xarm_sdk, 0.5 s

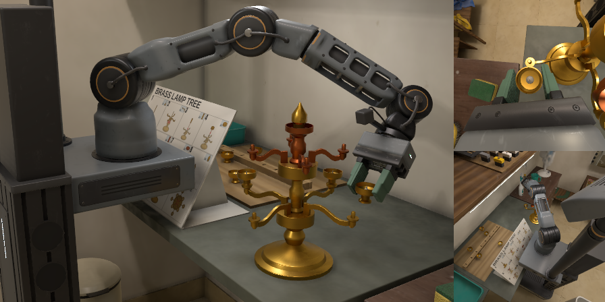R 332 -476 181, -68 -14 -72, -24 97 4, 41. Base. Camera -419 -1151 533, 53 80 -28, 84 -55 1
arm.set_servo_cartesian([332.1, -475.8, 181.0, 177.0, -44.1, -164.2])
arm.set_gripper_position(371)
base.move(0.0, 0.0, 0.0)

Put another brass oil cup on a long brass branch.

arm.set_servo_cartesian([314.8, -478.9, 179.7, 176.5, -44.7, -164.1])
arm.set_gripper_position(281)
base.move(0.0, -0.1, 0.0)
